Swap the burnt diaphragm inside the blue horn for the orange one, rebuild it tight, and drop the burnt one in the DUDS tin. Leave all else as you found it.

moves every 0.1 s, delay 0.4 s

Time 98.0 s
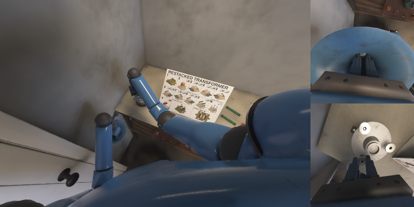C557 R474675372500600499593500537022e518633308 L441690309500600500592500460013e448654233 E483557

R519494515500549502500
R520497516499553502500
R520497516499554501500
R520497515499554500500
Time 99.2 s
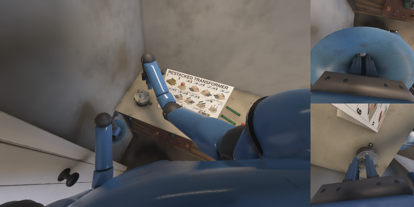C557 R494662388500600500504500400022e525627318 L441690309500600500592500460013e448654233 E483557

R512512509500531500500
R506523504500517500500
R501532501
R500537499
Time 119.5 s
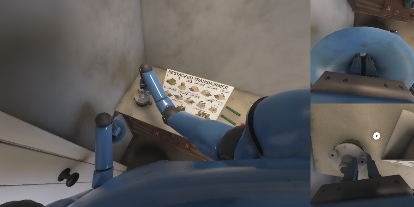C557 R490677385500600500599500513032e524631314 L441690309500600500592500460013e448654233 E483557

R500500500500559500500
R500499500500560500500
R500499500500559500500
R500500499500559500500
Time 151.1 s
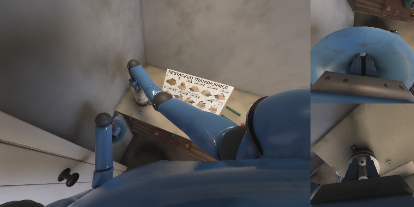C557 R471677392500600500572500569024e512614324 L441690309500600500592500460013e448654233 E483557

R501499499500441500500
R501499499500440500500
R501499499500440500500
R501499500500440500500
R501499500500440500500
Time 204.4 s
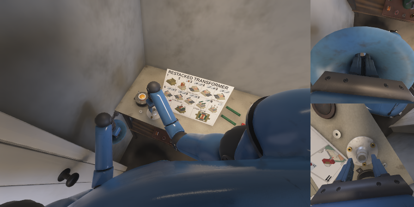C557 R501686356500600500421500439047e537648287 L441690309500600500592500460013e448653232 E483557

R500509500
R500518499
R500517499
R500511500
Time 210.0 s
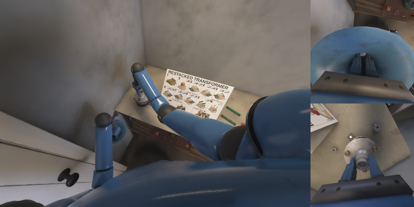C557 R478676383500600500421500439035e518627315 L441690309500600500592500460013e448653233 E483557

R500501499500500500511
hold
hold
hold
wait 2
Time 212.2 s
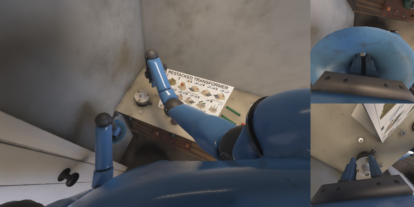C557 R499661394500600500551500414036e526624322 L441690309500600500592500460013e448654233 E483557

R500526499
R500527499
R500527500
R500527500
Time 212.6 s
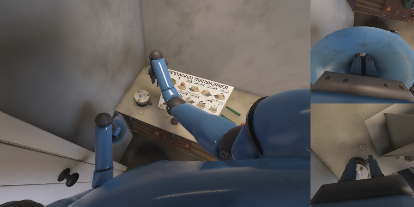C557 R505666397500600500579500439036e529624323 L441690309500600500592500460013e448654233 E483557

R500527500
R500527500
R500525500
R500521500
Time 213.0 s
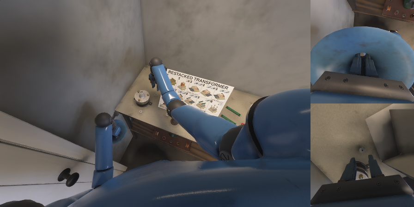C557 R505679397501600500579499439036e530626321 L441690309500600500592500460013e448654233 E483557

R500513500
R500505499
hold
hold
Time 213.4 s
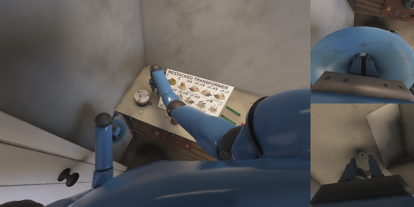C557 R505689397501600500579499439036e530626321 L441690309500600500592500460013e448654233 E483557

hold
R501508500
R501515500
R500514500
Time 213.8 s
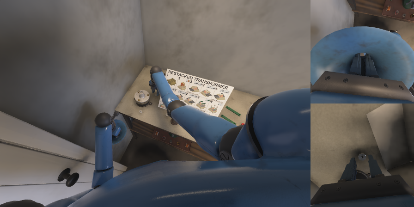C557 R505692397501600500579500439036e530626321 L441690309500600500592500460013e448654233 E483557

R500509500500500501500
R500505500
R500503500
hold
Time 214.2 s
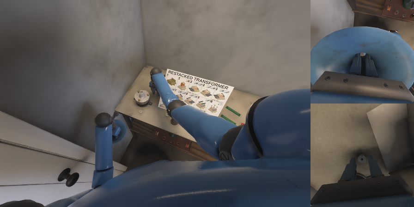C557 R505696397501600500579500439036e530626321 L441690309500600500592500460013e448654233 E483557

hold
R500499500500500500464
R500500500
hold
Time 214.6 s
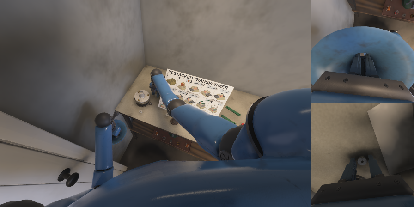C557 R505698397500600500579500439036e530626322 L441690309500600500592500460013e448654233 E483557

hold
hold
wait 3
R500489499
R500477499
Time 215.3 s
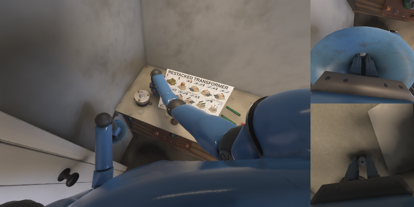C557 R505699397500600500579500439024e530625322 L441690309500600500592500460013e448654233 E483557

R500470500
R501468499
R501467499
R500467500
R500466500
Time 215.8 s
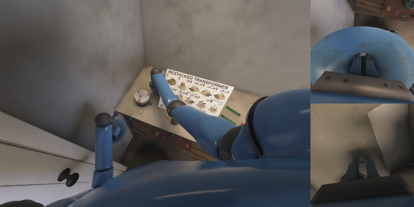C557 R505694397500600500579500439024e530626321 L441690309500600500592500460013e448653233 E483557

R500466500
R500467500
R498468498500499500500
R487475489500493500500
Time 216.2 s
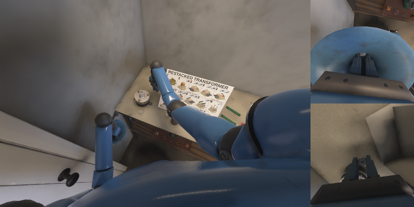C557 R505679397500600500579501439024e530627321 L441690309500600500592500460013e448654233 E483557

R473485479500487499500
R462496470501482500500
R456503466501478501500
R455506465502477501500
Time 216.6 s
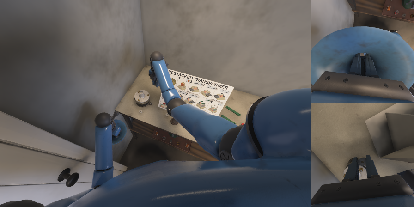C557 R505665397500600500580501440024e530625323 L441690309500600500592500460013e448654233 E483557

R458507467502479501500
R467511473499483500500
R477516481497488498500
R488518490497494499500
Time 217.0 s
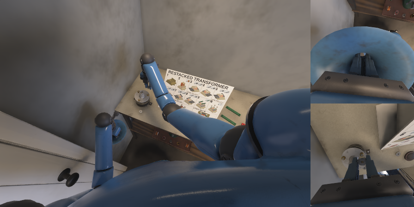C557 R489662385499600502593501462024e523629316 L441690309500600500592500460013e448654233 E483557

R497517497
R501513500
R501509500
R500505500
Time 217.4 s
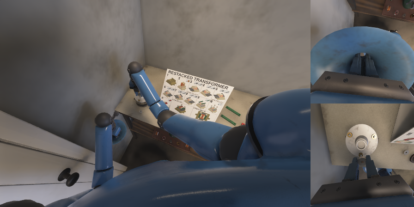C557 R475667373500600501599500488024e518631309 L441689309500600500592500460013e448654233 E483557

hold
hold
hold
R501502500
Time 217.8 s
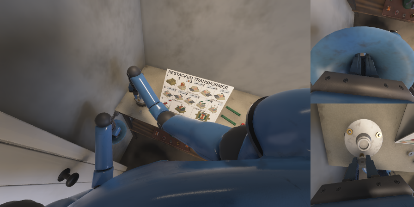C557 R474673372500600500599500489024e518632308 L441690309500600500592500460013e448654233 E483557

R501506500
R500507499
R500506499501500500500
R500504500
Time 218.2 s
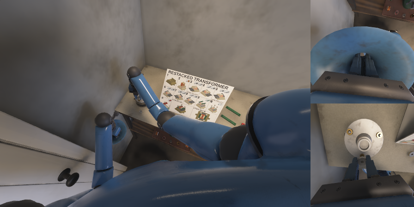C557 R474674372500600500599500489024e518632308 L441690309500600500592500460013e448654233 E483557

R500501500
hold
hold
R500501500500525500500
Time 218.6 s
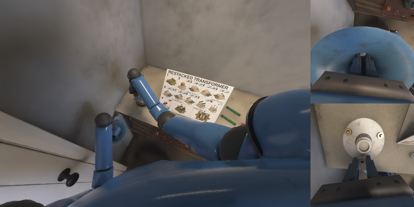C557 R474677372500600500599500489024e518633307 L441690309500600500592500460013e448654233 E483557

R500501500500550500500
R500501499500558500500
R500501499499559500500
R500501499499560500500
R501501499500560500500
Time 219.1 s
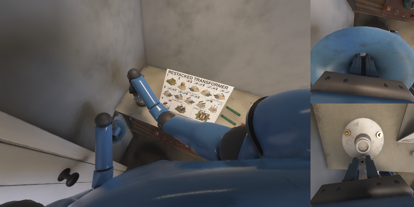C557 R474677372500600500597500475023e518633307 L441690309500600500592500460013e448654233 E483557

R500501499500559500500
R500501499500559500500
R500501499500560500500
R500501499500560500500
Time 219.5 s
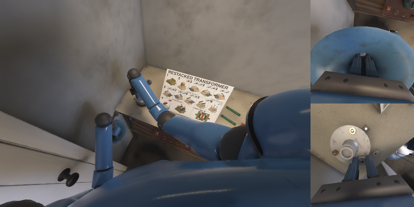C557 R474677372500600500542500409023e518633308 L441690309500600500592500460013e448654233 E483557

R500501499500560500500
R500501499500559501500
R500501499500559501500
R500501499500560500500
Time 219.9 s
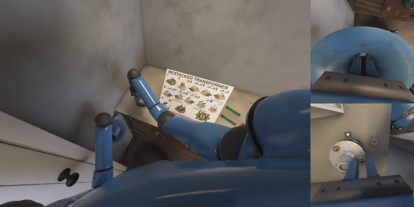C557 R474677372500600500456500410023e518633308 L441690309500600500592500460013e448654233 E483557

R500501499499560500500
R500501499499559501500
R500501500500559500500
R500501500500560500500
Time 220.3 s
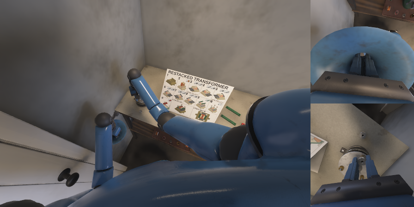C557 R474677372500600500403500477023e518633307 L441690309500600500592500460013e448654233 E483557

R500501500500560501500
R500501500500559500500
R500501500500559500500
R500501500500559500500
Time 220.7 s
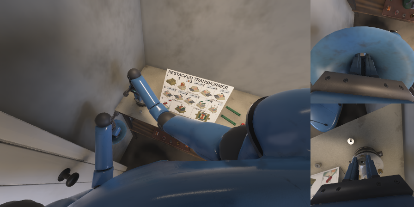C557 R474677372500600500421500562023e518633308 L441690309500600500592500460013e448654233 E483557

R500500499500559500500
R500500499500555500510
R500500499500534500506
R500500499500512500500
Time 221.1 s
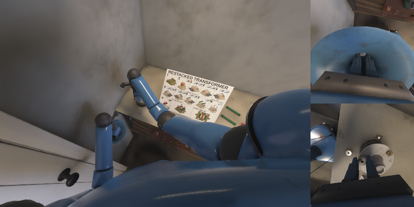C557 R474677372500600500499500600023e518633308 L441690309500600500592500460013e448654233 E483557

hold
hold
R500499500
R500499500500496500500
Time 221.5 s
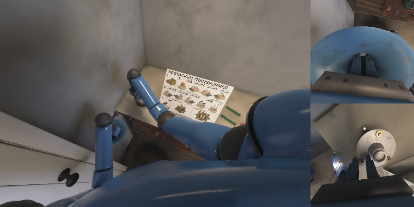C557 R474677372500600500566500575026e518633307 L441690309500600500592500460013e448654233 E483557

R500499500500475500500
R500499499500453500500
R500500499500443500500
R500500500500441500500
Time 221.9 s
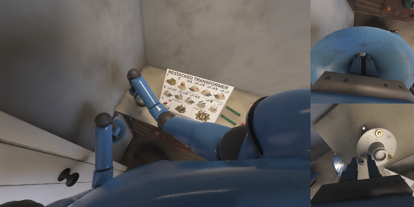C557 R474677372500600500568500574029e518633307 L441689309500600500592500460013e448654233 E483557

R500500500500441500500
R500500500500441500500
R501500500500441500500
R501499500500441500500
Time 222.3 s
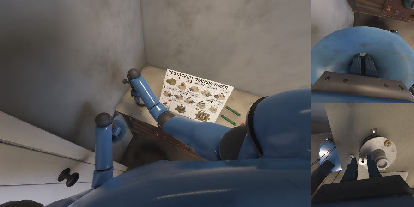C557 R473677372500600500516500599029e518633307 L441690309500600500592500460013e448654233 E483557

R500499499500441500500
R500500499500441500500
R500500500500441500500
R500499500500441500500
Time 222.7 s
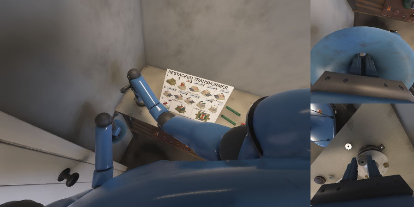C557 R474677372500600500433500574029e518633307 L441690309500600500592500460013e448654233 E483557

R500499500500441500500
R500500500500441500500
R500500500500441500500
R500499500500441500500
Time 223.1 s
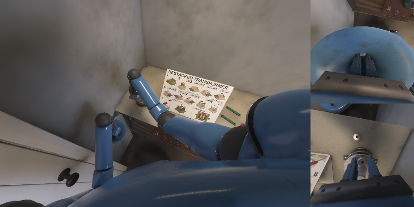C557 R474677372500600500400500494029e518633307 L441690309500600500592500460013e448654233 E483557

R500499499500441500500
R501500499500441500500
R501500500500440500500
R500500500501441500500
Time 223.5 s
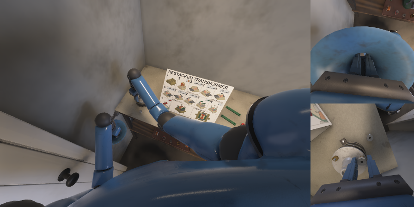C557 R473677372500600500442500419029e518633307 L441690309500600500592500460013e448654233 E483557

R500500500501441500500
R500500500500441500500
R500499500500441500500
R500499500500441500500
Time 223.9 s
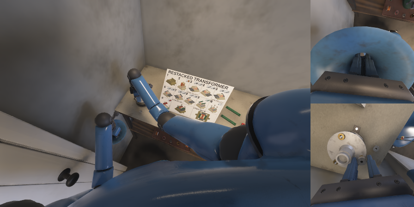C557 R474677372500600499527499404029e518633308 L441690309500600500592500460013e448654233 E483557

R500500499500441500500
R500500500501444500471
R500500500501464500500
R500499500500485500500
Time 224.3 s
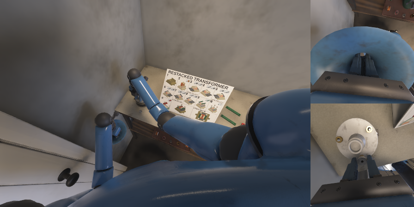C557 R474677372500600500592500461029e518633307 L441690309500600500592500460013e448654233 E483557

hold
R500500500500499500500
hold
hold
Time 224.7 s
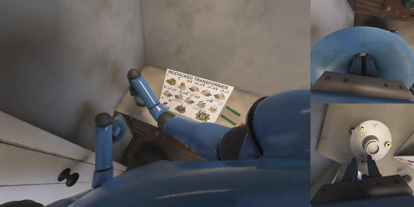C557 R474677372500600500594500534029e518633307 L441690309500600500592500460013e448654233 E483557

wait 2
R500500500500525500500
R500500500500550500500
R500500500500559500500
R500500500500559500500
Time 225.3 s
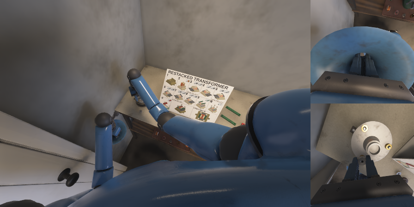C557 R474677372500600500593500538023e518633307 L441690309500600500592500460013e448654233 E483557

R500500500500559500500
R500500500500560500500
R500500500500560500500
R500500500500560500500
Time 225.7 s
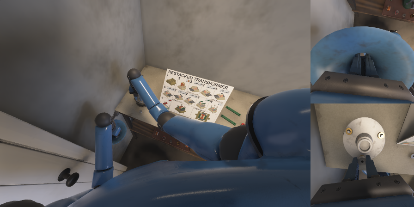C557 R474677372500600500598500479023e518633307 L441690309500600500592500460013e448654233 E483557

R501500500500560500500
R501500500500559500500
R501500499500559500500
R500500499500560500500
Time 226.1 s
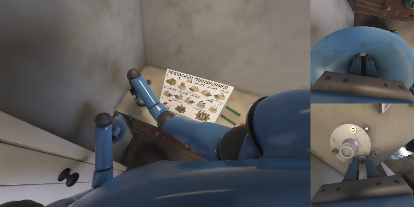C557 R474677372500600500545500411023e518633308 L441690309500600500592500460013e448654233 E483557

R500500499500560500500
R500500499500559500500
R500500499500559500500
R500500499500559500500
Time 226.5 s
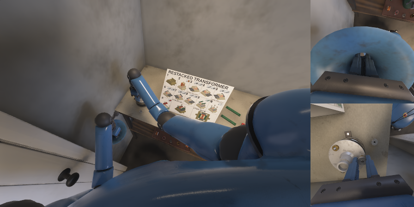C557 R474677372500600500458500409023e518633308 L441690309500600500592500460013e448654233 E483557

R500500499500559500500
R500500499500560500500
R500500499500560500500
R500500499500560500500
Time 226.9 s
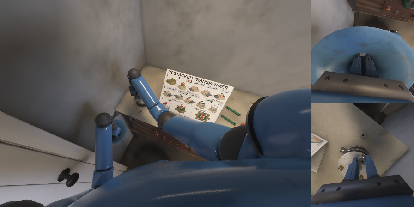C557 R474677372500600500401500487023e518633307 L441690309500600500592500460013e448654233 E483557

R500500499500559500500
R500500499500559500500
R500500499500560500500
R500500499500560500500
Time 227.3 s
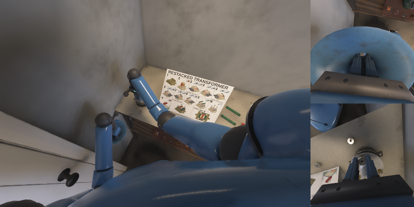C557 R474677372500600500421500561023e518633307 L441690309500600500592500460013e448654233 E483557

R499500499500559501500
R499500499500555501510
R499500499500535500506
hold
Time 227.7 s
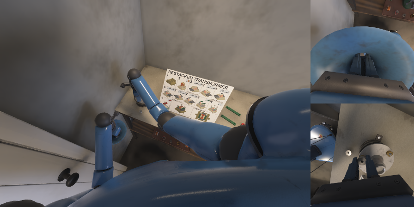C557 R474677372500600500499500600023e518633307 L441690309500600500592500460013e448654233 E483557

R499500499500502500500
hold
R500499500
hold
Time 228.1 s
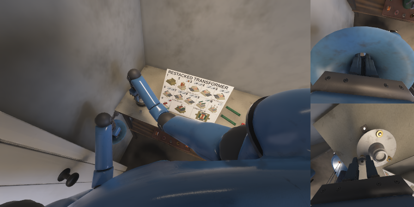C557 R474677372500600500568500574023e518633307 L441690309500600500592500460013e448654233 E483557

hold
hold
hold
R500499500500496500500
